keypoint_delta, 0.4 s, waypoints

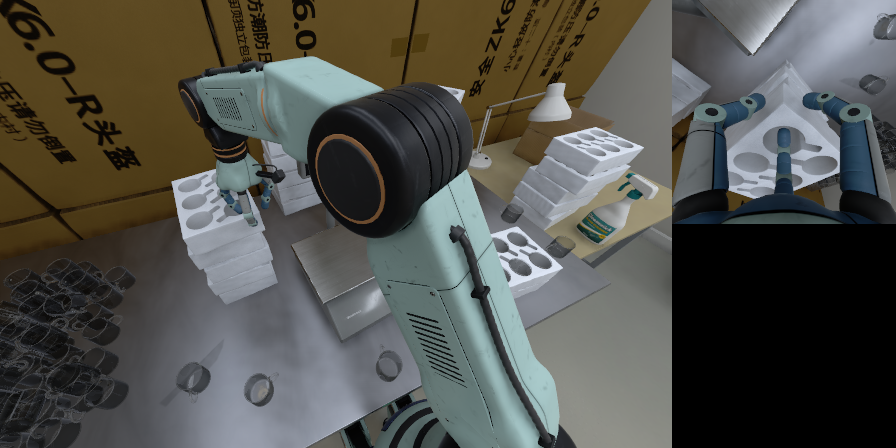R -198 409 424, 1 100 0, -70 1 -71, 50, tips 0 -33 147, 29 16 147, -28 16 147. Base. Head -22 47. Camera 1505, 0 73 68, 100 0 0

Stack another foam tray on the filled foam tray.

R500507500495500495505500505t500507500i494497500m506497500
